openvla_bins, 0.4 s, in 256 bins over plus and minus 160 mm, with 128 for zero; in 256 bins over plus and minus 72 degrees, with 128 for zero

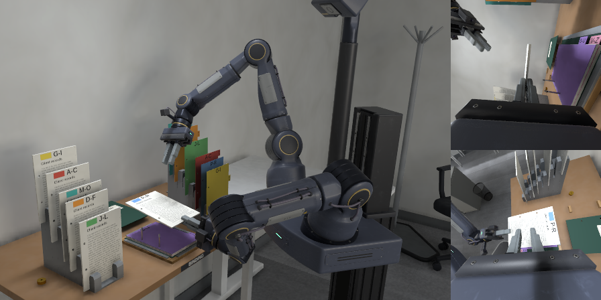R -196 37 1529, -27 88 -38, -81 1 58, 18. L -132 233 1467, -81 -32 49, -16 93 34, 3. Base. Camera 746, 4 -96 -27

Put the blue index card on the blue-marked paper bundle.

136 148 128 140 124 140 42 137 149 155 118 131 113 0 128 128 128
